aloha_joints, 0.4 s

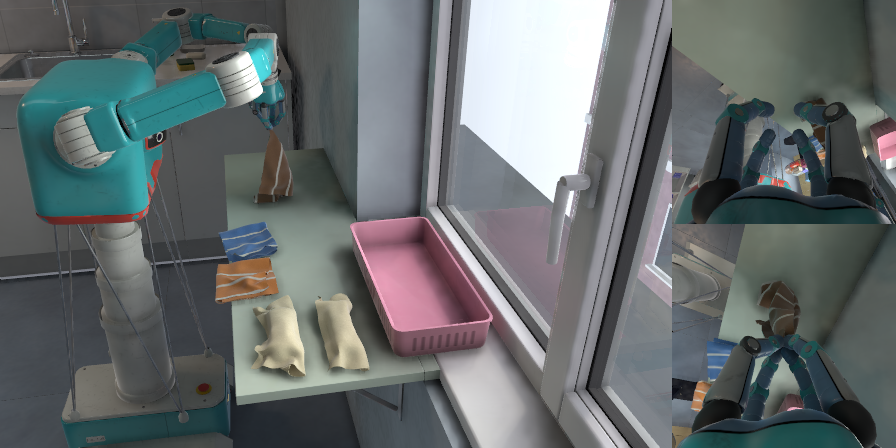R joints 109 24 -77 83 108 -76 102, 427 81 243, 4 23 -97, 94 -34 -4, 1, tips 0 -9 123, 7 0 125, 0 5 120, -8 0 125. L joints 83 89 -73 110 -64 77 47, 418 338 205, -1 -27 -96, 99 16 -5, 34, tips 0 24 123, 23 0 123, 0 -23 123, -23 0 123. Torso joints 383. Base. Camera 376 -1494 768, 12 88 -47, 99 -14 -1
[1.446, 1.560, -1.282, 1.926, -1.123, 1.353, 0.824, 0.27, 0.000, 0.024, 0.123, 0.023, 0.000, 0.123, 0.000, -0.023, 0.123, -0.023, 0.000, 0.123, 1.911, 0.411, -1.352, 1.446, 1.880, -1.320, 1.780, 0.01, 0.000, -0.009, 0.123, 0.007, 0.000, 0.125, 0.000, 0.005, 0.120, -0.008, 0.000, 0.125, 0.383, 0.000, 0.000, 0.000]

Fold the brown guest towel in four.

[1.499, 1.524, -1.332, 1.970, -1.164, 1.340, 0.866, 0.27, 0.000, 0.024, 0.123, 0.024, 0.000, 0.123, 0.000, -0.024, 0.123, -0.024, 0.000, 0.123, 1.829, 0.459, -1.384, 1.479, 1.856, -1.306, 1.733, 0.00, 0.000, 0.018, 0.102, -0.033, 0.000, 0.087, 0.000, -0.024, 0.093, 0.031, 0.000, 0.088, 0.382, 0.000, 0.000, 0.000]
